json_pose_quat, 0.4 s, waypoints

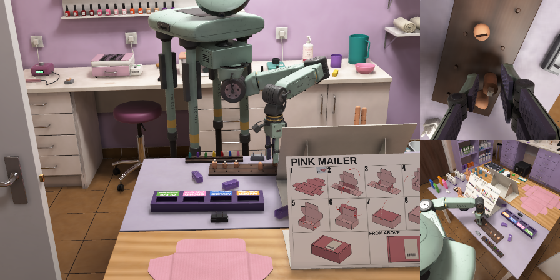R 608 -75 48, 0 0 -100, -97 25 0, 27. Base. Camera 1973 -1147 830, -80 47 -38, 52 86 -4
{"arm": {"position": [0.608, -0.075, 0.048], "rotation": [0.001, 0.611, -0.792, -0.002], "gripper": 0.027}, "base": [0.000, 0.000, 0.000]}

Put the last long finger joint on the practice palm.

{"arm": {"gripper": 0.000}, "base": [0.001, 0.001, 0.000]}
